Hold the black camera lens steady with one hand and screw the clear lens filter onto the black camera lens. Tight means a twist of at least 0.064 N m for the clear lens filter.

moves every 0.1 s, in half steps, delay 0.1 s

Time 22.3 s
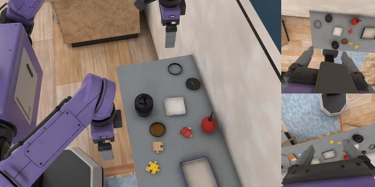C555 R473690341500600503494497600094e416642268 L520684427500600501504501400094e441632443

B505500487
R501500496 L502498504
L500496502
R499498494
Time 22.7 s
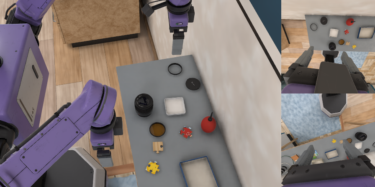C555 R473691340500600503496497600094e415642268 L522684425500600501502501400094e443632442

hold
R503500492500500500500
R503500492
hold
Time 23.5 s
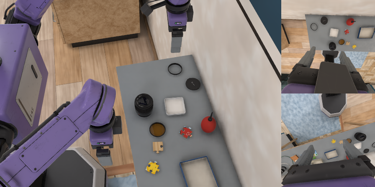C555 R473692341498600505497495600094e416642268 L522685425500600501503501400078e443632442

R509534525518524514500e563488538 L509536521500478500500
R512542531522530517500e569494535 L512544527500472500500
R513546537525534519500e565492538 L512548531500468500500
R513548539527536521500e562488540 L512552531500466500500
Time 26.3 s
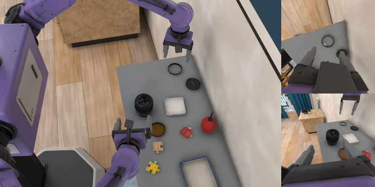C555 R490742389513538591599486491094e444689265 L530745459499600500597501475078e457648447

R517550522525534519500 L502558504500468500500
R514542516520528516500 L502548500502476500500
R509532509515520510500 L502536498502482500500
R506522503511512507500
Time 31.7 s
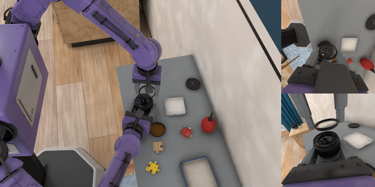C555 R498757413527527592596500472069e451718283 L499740414500600501599500486059e438632424

L494510483e508490547
L499504492e506490546
hold
hold
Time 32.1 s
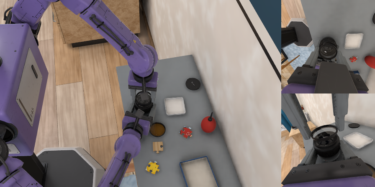C555 R498757413527527592596500472069e451718282 L497742410500600500599500485059e438632424

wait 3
L506500499
hold
L506498499
hold
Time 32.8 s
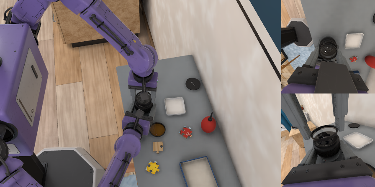C555 R498757413527527592596500472069e451718282 L497742410500600500599500485059e438632425

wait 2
L504504498
L502510500
L502514500
L502516500
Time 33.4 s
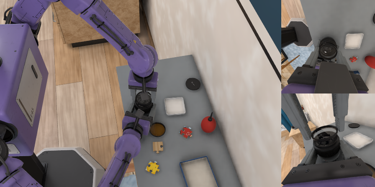C555 R498757413527527592596500472069e451718282 L497743410500600500599500485059e439632424

L504514498
L504514498
L504510498
L504506498500506500500
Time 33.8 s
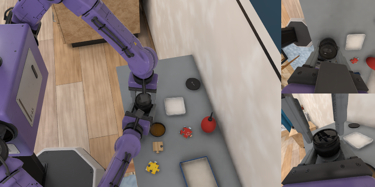C555 R498757413527527592596500472069e451718282 L497745410500600500599500485060e440633424

L504504498500544500500
L504502498500586500500
L504502498500620498500
L504502498500636498500e528498611
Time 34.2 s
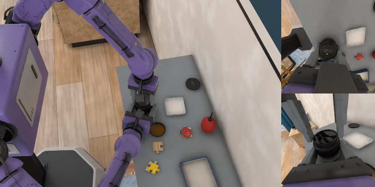C555 R498757413527527592596500472069e451718282 L497745410499600500587501451059e442633428

L504502498500642498500
L506502497500644498500
L506502497498644498500
L506502497498644500500
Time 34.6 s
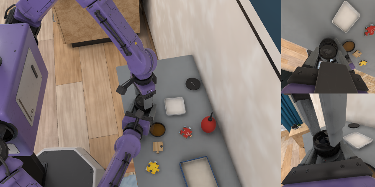C555 R498757413527527592596500472069e451718282 L497745410500600500527500404059e446635439

L506502497498644500500e524528624
L506502497498644500500
L505502495498644498500
L505502495498644498500e516544621
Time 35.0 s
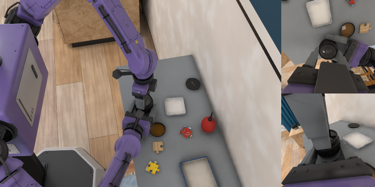C555 R498757413527527592596500472069e451718282 L497745410500600500450500413059e450639450

L505502495498644498500
R500502500 L505502495498644500500
L505502495498644500500
L503502496498644500500e506556606
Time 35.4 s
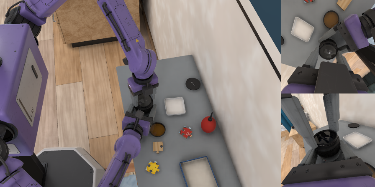C555 R498757413527527592596500472069e451718282 L497745410500600500406500466059e453645457

L503502496498644500500
L503502496498644500500
L504502498498644500500
L504502498498644500500e495560589
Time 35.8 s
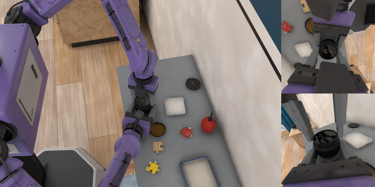C555 R498757413527527592596500472069e451718282 L497746410499600500415500552059e457654466

L502502498498644500500
L502502498498644500500
L502502498498644498500e488558578
L501502496498644498500
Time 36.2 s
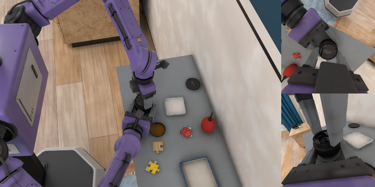C555 R498757413527527592596500472069e451718282 L497746410499600500478500597059e459661471

L501502496498644498500
R502502500500500502500 L502502498498644500500e485554569
L502502498500644500500
L502502498500638500500e482552565
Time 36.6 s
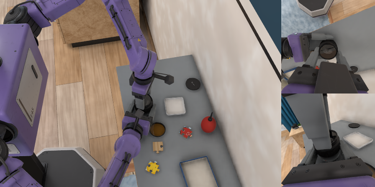C555 R498757413527527592596500472069e451717282 L497746410499600500554500584059e460668474

L502502498500600500500
hold
hold
hold
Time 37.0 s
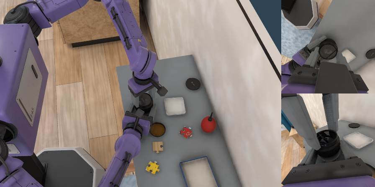C555 R498757413527527592596500472069e451717283 L497746410500600500585500553059e460672475

hold
hold
L501502496500502502509
L501500496500494502500
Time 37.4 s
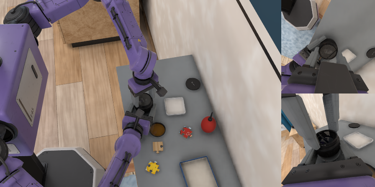C555 R498757413527528592596500472069e451717283 L497746410500600500585500553062e460672475

L504500498500454500500
L504500498500408500500e473484544
L502500498500374500500
L501500496500358502500e473472538
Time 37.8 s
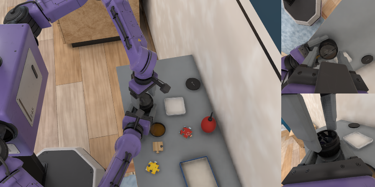C555 R498757413527528592596500472069e451717283 L497745410499600500559501581068e460669474

L501500496500352502500
L504500498500350502500e472468534
L504500498502350502500
L504500498502350500500
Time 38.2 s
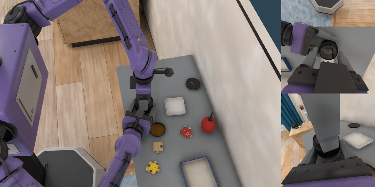C555 R498757413527528592596500472069e451717283 L497745410499600499481501598068e459662471

L504500498502350500500e469460526
L504500498502350500500
L504502498500350502500
L504500499500350502500e470458516
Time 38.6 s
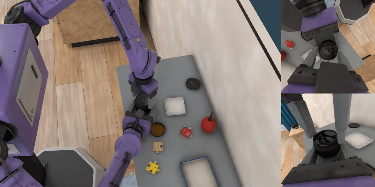C555 R498757413527528592596500472069e451717283 L497745410500600499415500552068e457654466

L504500499502350502500
L504500499502348502500e469456508
L504500498502348500500
L504500499502348500500
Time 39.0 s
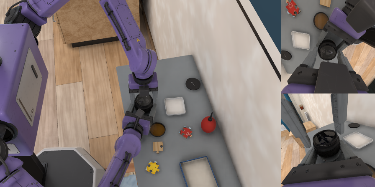C555 R498757413527528592596500472069e451717283 L497746410500600499404499472068e454646459

L504500499502350500500e465456494
L506500499500350502500
L506500499500350502500
L506500499502358500500
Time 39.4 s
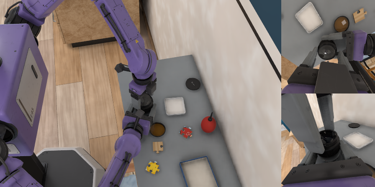C555 R498757413527528592596500472069e452717283 L497746410500600499456499410068e450640450

L506498499502396500500
hold
L504500499500476500500
L504500499500492500489
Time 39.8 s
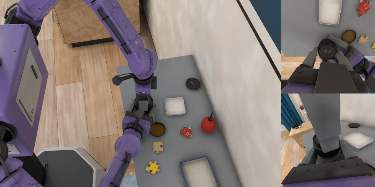C555 R498757413527528592596500472069e452717283 L497745410500600500500500400068e448636443

hold
hold
R500502498 L503500496
L503500496500508500500
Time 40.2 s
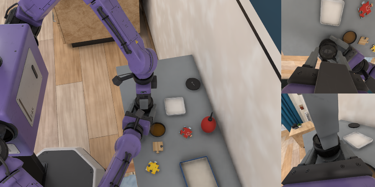C555 R498757413527527592596500472069e451717282 L497745410500600500501500400059e448636443

L503500496500548500500e506508578
L504500498500592498500
L504500498500626498500
L504502498498642498500e515538619
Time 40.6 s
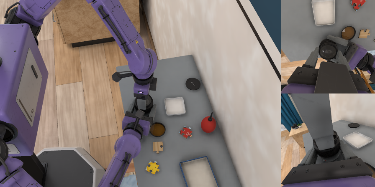C555 R498757413527527592596500472069e451717282 L497745410500600500473500404059e449638446

L504500498500648500500
L504500498500650500500e513552619
L504500498500652500500
L504502498498652500500
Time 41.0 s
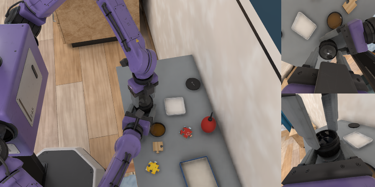C555 R498757413527527592596500472069e451717282 L497745410500600500407500463059e454646458

L504502498498652498500
L504500498498650498500e501558599
L504500498498650498500
L504500498500650498500
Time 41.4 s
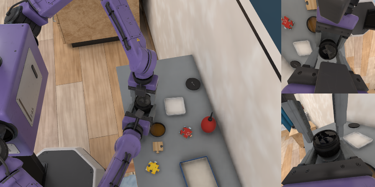C555 R498757413527527592596500472069e451717282 L497745410499600499410500544059e457653466

L504502498500652498500e493560588
L504500498500652498500
L504502498498650500500
L504502498498650500500e486558578
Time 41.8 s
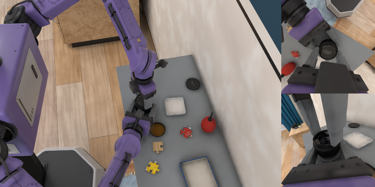C555 R498757413527528592596500472069e451717282 L497745410499600500473500596059e459661470

L504502498498650500500
L502500498498650500500e483560575
L504502498498650500500
L502502498498644500500
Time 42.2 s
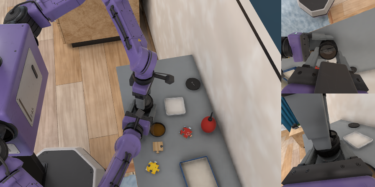C555 R498757413527528592596500472069e451717282 L497745410499600500553500585059e460669474

L504502498498604500500
L502502498498560500500
hold
hold
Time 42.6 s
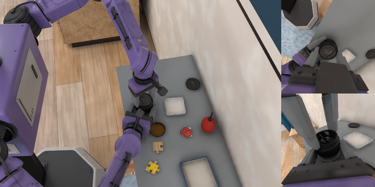C555 R498757413527528592596500472069e452717282 L497745411499600500585501553059e460672475

hold
hold
L503500496500500500508
hold
hold
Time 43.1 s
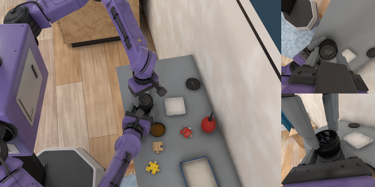C555 R498757413527528592596500472069e452717282 L497745410499600500585500552068e460672475

hold
L502502498500476500500
L502502498500434502500e474500550
L502502498500396502500
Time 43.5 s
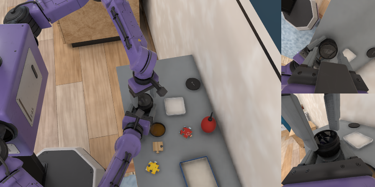C555 R498757413527528592596500472069e452717282 L497745410500600500582500557067e460671475

L501502496500374502500
L501502496502366502500
L501502496502362502500e472470536
L504500498502360500500
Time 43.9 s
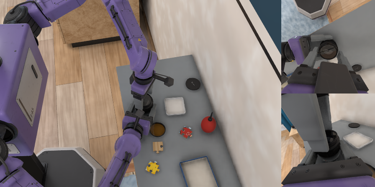C555 R498757413527528592596500472069e452717283 L497746410499600499528501596067e460665473

L504500498500360500500
L504500498500360500500e470466532
L502500498500360502500
L504500498502360502500
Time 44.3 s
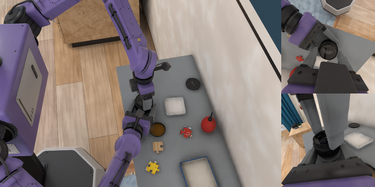C555 R498757413527528592596500472069e452717282 L497745410499600499453501588067e458659470

L504500498502360502500e471462524
L504500498502360502500
L504502499502362500500
L504502499502360500500e470458514
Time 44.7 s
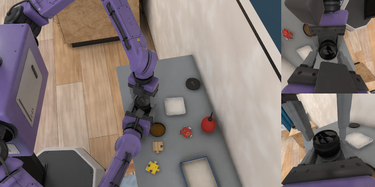C555 R498757413527528592596500472069e452717282 L497745410499600499405500530067e456651464

L504500499502360500500
L504500499500384500500
L504500499500426500500
L504500499500464500500
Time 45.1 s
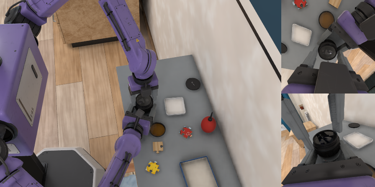C555 R498757413527528592596500472069e452717283 L497746410500600499408500460067e454645458

hold
L504500499500496500490
hold
hold
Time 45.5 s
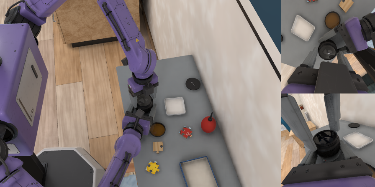C555 R498757413527528592596500472069e451717283 L497745410500600499413499451067e453644458

hold
hold
L504502498
L504502498502524500500
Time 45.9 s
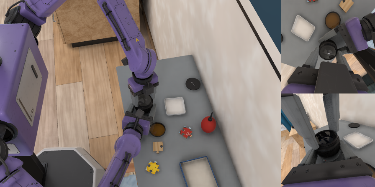C555 R498757413527528592596500472069e451717282 L497745410500600498413500451059e453644458

L504502498502564500500
L504502498500602500500e501542589
L504502498500626500500
L504502499500636500500e501556599
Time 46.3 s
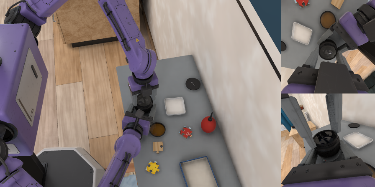C555 R498757413527527592596500472069e451717282 L497745410500600499401500485059e455649462

L504502499500640498500
L504502499500640498500
L504502498500640498500e493556586
L504502498500638498500
